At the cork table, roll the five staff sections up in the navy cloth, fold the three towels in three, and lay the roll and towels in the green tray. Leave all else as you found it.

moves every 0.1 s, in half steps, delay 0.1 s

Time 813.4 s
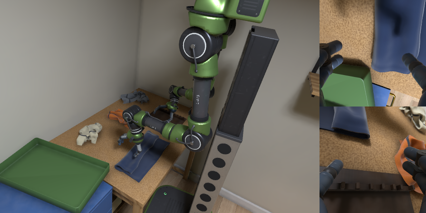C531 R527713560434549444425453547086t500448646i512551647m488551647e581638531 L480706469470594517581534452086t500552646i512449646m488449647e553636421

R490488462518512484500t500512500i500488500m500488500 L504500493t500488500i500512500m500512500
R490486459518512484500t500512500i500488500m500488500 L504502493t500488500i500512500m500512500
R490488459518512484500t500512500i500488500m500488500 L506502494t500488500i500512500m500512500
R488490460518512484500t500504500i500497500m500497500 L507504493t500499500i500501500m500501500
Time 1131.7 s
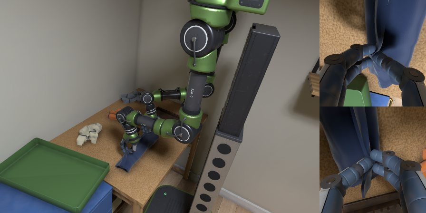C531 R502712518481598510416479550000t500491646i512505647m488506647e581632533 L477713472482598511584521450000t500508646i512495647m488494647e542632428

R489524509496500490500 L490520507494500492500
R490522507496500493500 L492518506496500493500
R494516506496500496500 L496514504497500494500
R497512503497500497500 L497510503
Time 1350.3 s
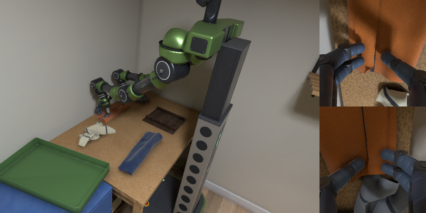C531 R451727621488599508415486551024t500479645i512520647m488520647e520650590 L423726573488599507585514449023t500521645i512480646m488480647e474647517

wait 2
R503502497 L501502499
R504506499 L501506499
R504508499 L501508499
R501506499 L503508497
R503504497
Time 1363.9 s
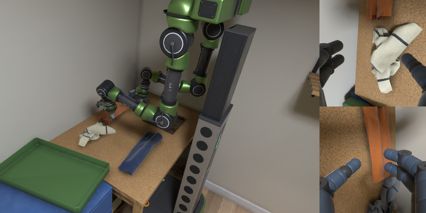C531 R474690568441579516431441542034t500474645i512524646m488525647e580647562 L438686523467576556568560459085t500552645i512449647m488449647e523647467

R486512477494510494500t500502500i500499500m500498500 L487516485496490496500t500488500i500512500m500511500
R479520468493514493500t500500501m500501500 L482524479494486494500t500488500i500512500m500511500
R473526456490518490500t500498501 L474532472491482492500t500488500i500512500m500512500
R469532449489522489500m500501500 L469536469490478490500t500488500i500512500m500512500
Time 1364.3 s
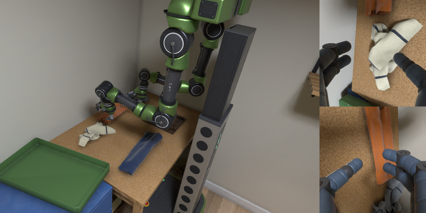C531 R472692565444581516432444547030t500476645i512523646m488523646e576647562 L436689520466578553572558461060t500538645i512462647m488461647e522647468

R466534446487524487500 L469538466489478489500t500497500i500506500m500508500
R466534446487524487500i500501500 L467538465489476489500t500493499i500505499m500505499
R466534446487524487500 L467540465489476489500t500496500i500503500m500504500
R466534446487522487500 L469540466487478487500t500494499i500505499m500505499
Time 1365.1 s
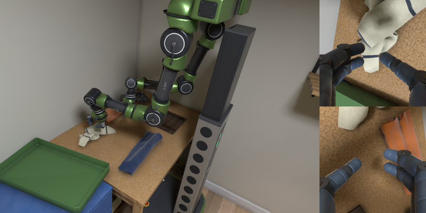C531 R460704547462591518441462571032t500475646i512524646m488524646e556644559 L424703509467588533587542476020t500518643i512481645m488481645e510646471

R466532446487524487500 L467540465486478483500t500504501
R466532446487522487500 L469538466486478483500m500499500
R469532452487520487500 L470536468487480485500
R473528459487518490500 L473530473489482486500
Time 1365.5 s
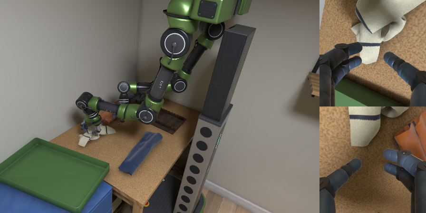C531 R453711538472595516450471582032t500475646i512524646m488524646e545640557 L418710502472594522594531485032t500525645i512476646m488476647e501644473

R481520468490516493500 L480522480493486490500
R489512477 L487514487494490494500
R494504489497506497500
hold
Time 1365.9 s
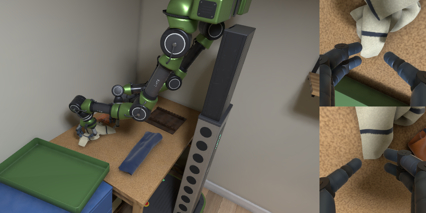C531 R449715531479597513457479588032t500475646i512524646m488524646e537636554 L413715498477596515597524492032t500525645i512476646m488476647e493642474

hold
L503498500500500500500
hold
hold
hold
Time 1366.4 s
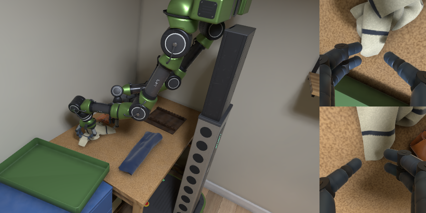C531 R449715531480597513457480588032t500475646i512524646m488524646e535636554 L413715498477596514597524493032t500525645i512476646m488476647e492642474

hold
R504498501 L503498503
hold
L503498503
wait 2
R503504503 L503502500
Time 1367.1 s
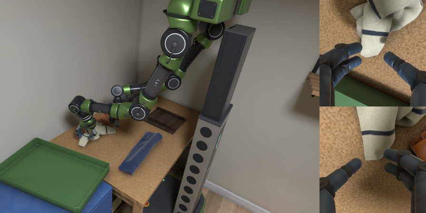C531 R449715531480597513457479588032t500475646i512524646m488524646e535636554 L413715498477596514597524493032t500525645i512476646m488476647e492642474

R504516501e500518500 L503516500e496516501
R503532500e500534500 L503530500e497534500
R503542500e500546500 L503540500e497546500
R501536501e500540500 L501534501e497540500
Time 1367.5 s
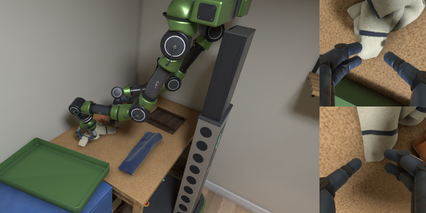C531 R449719531480597513457479588032t500475646i512524646m488524646e536638554 L413719498477596514597524493032t500525645i512476646m488476647e492644474

R501520501 L501522501
hold
R503500500 L504500501
hold
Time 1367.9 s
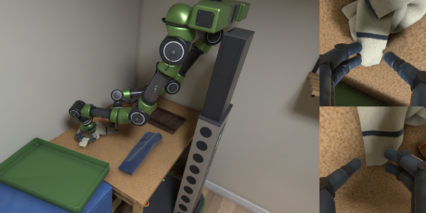C531 R449723531480597513457479588032t500475646i512524646m488524646e536643554 L413723498477596514597524493032t500525645i512476646m488476647e492649474

hold
hold
R501502501499500499500 L503502500497500497500
R501506501496500496500 L500504500496500493500
R499514501491500489500 L500510500493500487500
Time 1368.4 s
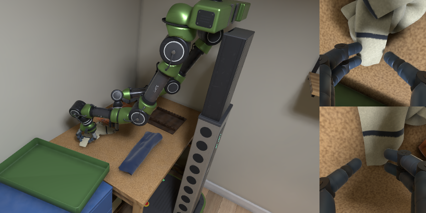C531 R449723531480597513457480588032t500475646i512524646m488524646e535643554 L413723498478597513597523493032t500525645i512476646m488476647e492649474

R497520503489498480500 L497516500489500483500
R494526503486498475500 L500524500487500479500
R496524504484500476500 L500524500487500479500
R497520503486500480500 L500518500490500482500
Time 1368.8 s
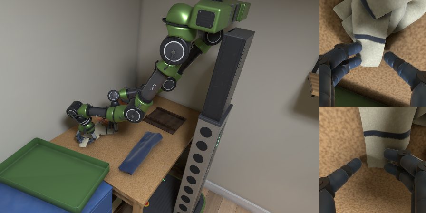C531 R448726531489599507455489589032t500475646i512524646m488524646e526638554 L413726498487599508599514492032t500525645i512476646m488476647e485646476

R501510501491500486500 L503510500493500487500
R503504503496500493500
L504502499497500497500
Ri500500501
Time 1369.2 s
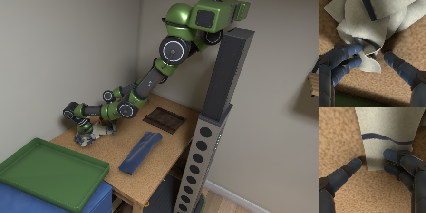C531 R447729531499600500455499589032t500475646i512524646m488524646e513627555 L413728498495600503599505491032t500525645i512476646m488476646e477642478

hold
Rm500501501
Rt500501500 Li500500501
Rt500506500i500495501m500496501 Lt500495500i500504500m500505500
Ri500495500
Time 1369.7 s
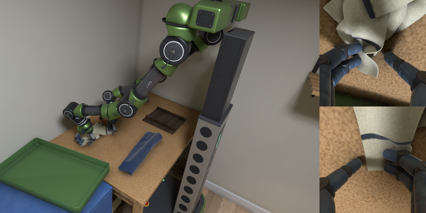C531 R447729531499600500455499589031t500475646i512523647m488523646e513626555 L413728498496600503599505491032t500525645i512476646m488476646e477642479

Rt500506500i500495500m500496500 L503502500t500495500i500505500m500505500
Rt500506500i500494500m500495500 Lt500495500i500505500m500505500
Rt500506500i500494500m500495500 Lt500495500m500505500
Rt500506500i500494500m500495500 Lt500495500i500505500m500505500
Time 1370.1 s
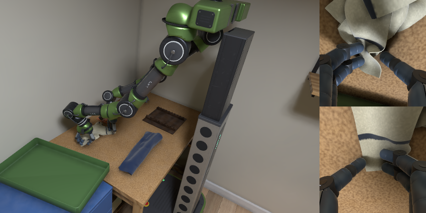C531 R447729532499600500455499589020t500482646i512518647m488519647e513626555 L413728498495600503599505491021t500518645i512479647m488481647e477642479

R508504500t500506500i500494500m500495500 Lt500495500i500505500m500506500
Rt500506500i500494500m500495500 Lt500495500i500505500m500506500
Rt500506500i500493500m500495500 L506502500t500495500i500505500m500506500
Rt500506499i500499499m500494499 Lt500495500i500506500m500507499
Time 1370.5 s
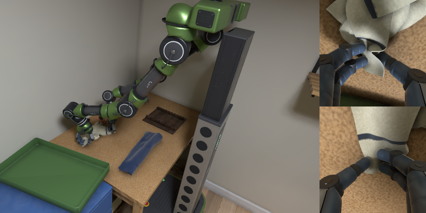C531 R447729532499600500455499589008t500489646i512514647m488515647e513626555 L413728498495600503599505491011t500512645i512482647m488487647e477642479

Rt500506500i500499499m500494500 Lt500495500m500507499
Rt500506500m500495500 Lt500495500i500503500m500507499
Rt500506500m500498500 Lt500495500i500501500m500506500
Rt500507497i500494498m500494498 Lt500494500m500506500
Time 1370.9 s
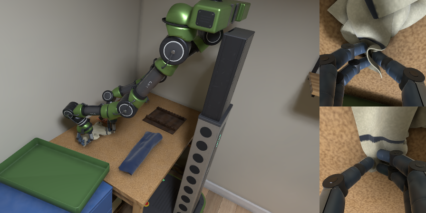C531 R447728531499600500455499589002t500494647i512514647m488512647e513626555 L413728498495600503599505491002t500507646i512484647m488492647e477642479

Rt500515492i500487496m500487495 Lm500508499
Rt500522486i500480492m500481491 Lt500493497i500507498m500508497
Rt500522486i500480491m500480491 Lt500484491i500515495m500516492
Rt500521487 Lt500476485i500520492m500522488
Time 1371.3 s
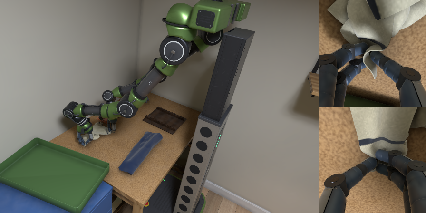C531 R447729532499600500455499589000t500498644i512512646m488511647e513626555 L413728498495600502599505491000t500505646i512487646m488492649e477642479

Ri500482492 Li500517492m500523488
Li500515493
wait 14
R510502499 L504502499501500501500
R510498499503500503500 L504498499504500504500
R510490499506500508500 L504490499507500510500
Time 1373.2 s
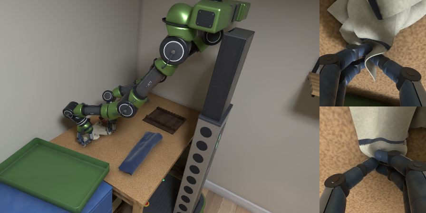C531 R447729532499600500455499589000t500499644i512511646m488510647e513627555 L413728498495600503599505491000t500503645i512491645m488492648e477642479

R510480499509500514500 L504480499509500514500
R508468500511500520500 L506470500511500520500
R508460500513500524500 L506462500513500524500
R508456500514500525500 L507458499514500525500
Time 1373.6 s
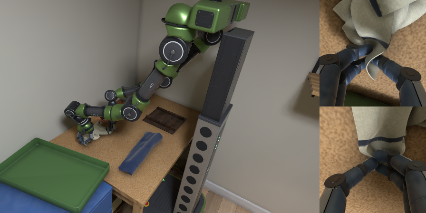C531 R448725531490599506455491589000t500499644i512510646m488510647e528639555 L413725498487599508599514492000t500502645i512492645m488493648e487647476

R507456499516500527500 L507454499514500525500
R504458499516500524500 L504456499514500523500
R504460499513500521500 L503460500513500521500
R504468499510500516500 L503468500510500516500
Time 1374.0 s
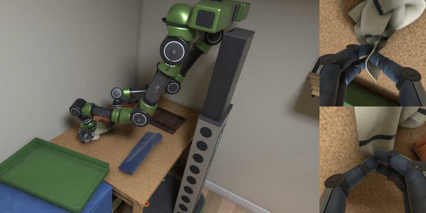C531 R448719531477596513457478588000t500499644i512510646m488510647e537644554 L413718497474595515596527493000t500502645i512492645m488493648e495650473

R503478500506500511500 L503478500506500511500
hold
hold
L503498500501500501500
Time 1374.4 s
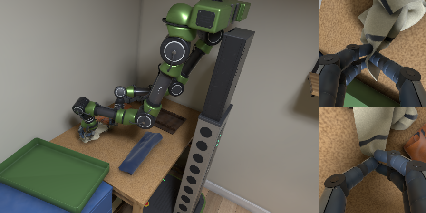C531 R448714531470594517459471587000t500499644i512510646m488510647e542646554 L413714497467592520594535495000t500502645i512492644m488493648e500652472

L503498500
hold
R504498501
R504494501 L504494501
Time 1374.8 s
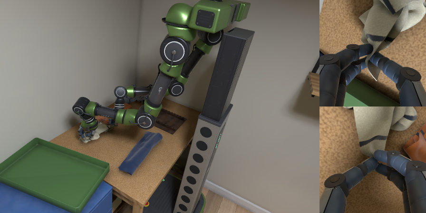C531 R448714531470594518459471587000t500499644i512510646m488510647e542646554 L413714497467592520594535495000t500502645i512492644m488493648e500652472

R504482501e497484500 L503482500e497484500
R503466500e497466500 L501466501e497466500
R503448500e497450500 L501448501e496450501
R503436500e497446500 L503436500e497446500
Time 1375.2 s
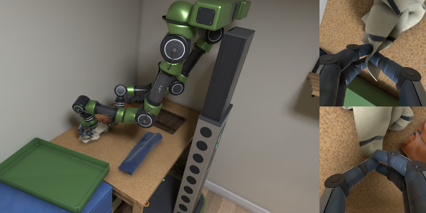C531 R448711531470594517459471587000t500499644i512510646m488510647e542644554 L413710497467592520594535495000t500502645i512492644m488493648e501650472

R503434500e497446500 L503434500e497446500
R503440500e497446500 L503438500e497446500
R503446500e497446500 L503446500e497446500
R501448501e497446500 L501446501e497446500
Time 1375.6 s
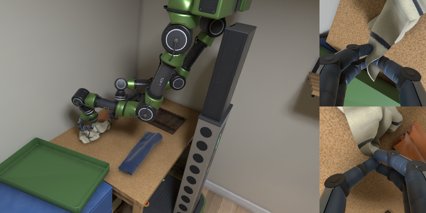C531 R448700531470594517459471587000t500499644i512510646m488510647e542635554 L413700497467592520594535495000t500502645i512492644m488493648e501641472

R501450501e497446500 L503450500e497448500
R501460501e496446499 L503460500e497448500
R504476501e496464499 L504476501e497464500
hold
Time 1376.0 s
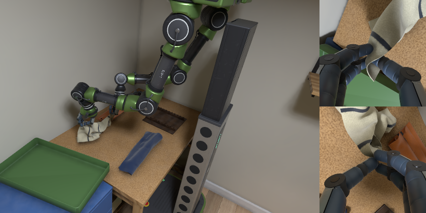C531 R448692531470594518459471587000t500499644i512510646m488510647e542626554 L413692497467592520594535495000t500502645i512492644m488493648e500632472

hold
hold
hold
hold
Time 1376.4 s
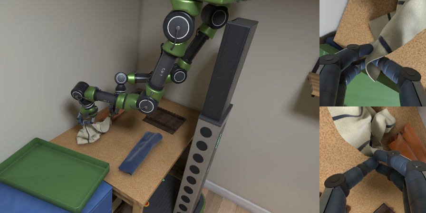C531 R448692531470594518459471587000t500499644i512510646m488510647e542624554 L413692498467592520594535495000t500502645i512492644m488493648e500629472

R503498500
R503496500501500501500 L503496500
R503494500504498501500 L503492500500502503500
R504486501508496503500 L506488500499502507500
